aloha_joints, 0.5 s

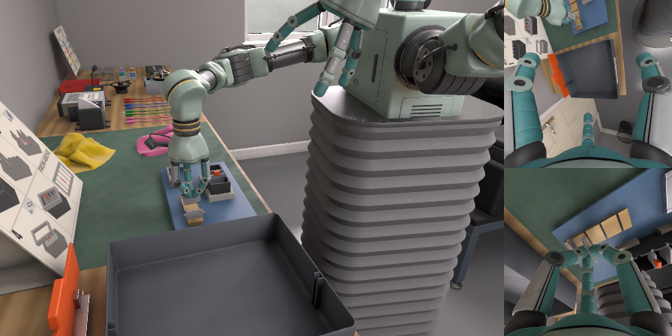R joints 78 -1 -84 70 -140 111 -8, 528 69 80, 1 0 -100, -76 -66 0, 0, tips 0 -7 146, 9 6 147, -6 3 146. L joints 3 122 38 141 -79 79 -114, 307 249 394, 40 -16 -90, -85 -43 -30, 142, tips 0 82 147, 71 -41 147, -71 -41 147. Torso joints 406. Base. Camera 489 844 513, -12 -89 -44, -99 13 1
[0.057, 2.129, 0.665, 2.464, -1.378, 1.382, -1.994, 1.00, 0.000, 0.082, 0.147, 0.071, -0.041, 0.147, -0.071, -0.041, 0.147, 1.363, -0.012, -1.466, 1.216, -2.444, 1.944, -0.134, 0.00, 0.000, -0.007, 0.146, 0.009, 0.006, 0.147, -0.006, 0.003, 0.146, 0.406, 0.000, 0.000, 0.000]

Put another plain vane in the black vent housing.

[0.057, 2.131, 0.667, 2.463, -1.376, 1.382, -1.994, 1.00, 0.000, 0.082, 0.147, 0.071, -0.041, 0.147, -0.071, -0.041, 0.147, 1.418, 0.186, -1.457, 1.474, -2.442, 2.045, -0.129, 0.00, 0.000, 0.003, 0.141, -0.006, -0.003, 0.138, 0.006, -0.003, 0.138, 0.406, 0.000, 0.000, 0.000]
